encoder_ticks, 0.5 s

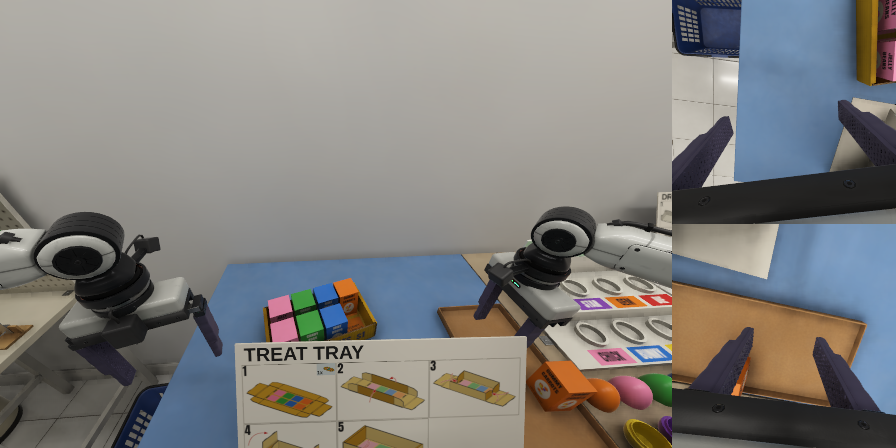R joints 88 66 -91 108 88 -87 -56, 433 -332 934, 1 0 -100, 99 14 1, 73. L joints 110 68 -111 126 95 -84 75, 362 286 962, 0 0 -100, 34 -94 0, 128. Torso joints 389. Base. Camera 159 0 1379, 84 0 -54, 0 -100 0
3049,2800,1008,3275,3048,1061,1409,73,3296,2825,787,3476,3123,1096,2906,128,389,0,0,2048

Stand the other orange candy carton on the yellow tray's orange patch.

3012,3033,1024,3291,3051,1077,1253,73,3296,2825,787,3476,3123,1096,2907,128,389,0,0,2048
